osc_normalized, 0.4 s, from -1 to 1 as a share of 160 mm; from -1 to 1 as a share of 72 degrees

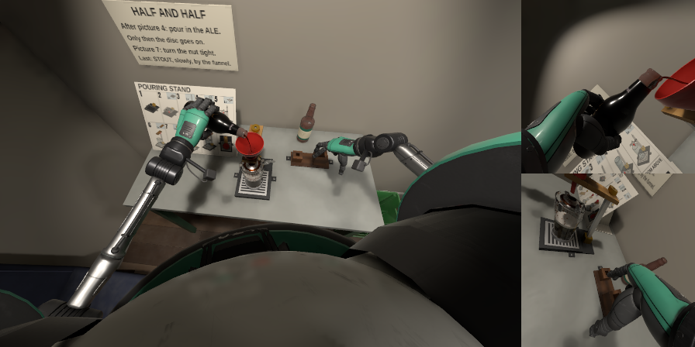R 351 -348 153, -1 1 -100, 87 50 -1, 96, tips 15 -11 123, 23 102 125, 7 104 125, -10 41 66, -22 39 59. L 506 31 310, 74 -35 -57, -41 43 -80, 48, tips 17 -16 124, 21 -79 126, 4 -80 125, -13 -81 122, -27 -89 109. Base. Head -14 60. Camera 68 -16 704, 47 -12 -87, -24 -97 0

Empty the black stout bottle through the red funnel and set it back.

[0.000, 0.000, 0.000, 0.000, 0.000, 0.000, -1.00, 0.000, 0.000, 0.000, 0.000, 0.000, 0.000, 0.000, 0.000, 0.000, 0.000, 0.000, 0.000, 0.000, 0.000, 0.000, 0.000, 0.000, 0.000, 0.000, 0.000, 0.000, 0.30, 0.000, 0.000, 0.000, 0.000, 0.000, 0.000, 0.000, 0.000, 0.000, 0.000, 0.000, 0.000, 0.000, 0.000, 0.000, 0.000, 0.000, 0.000, 0.000, 0.000]
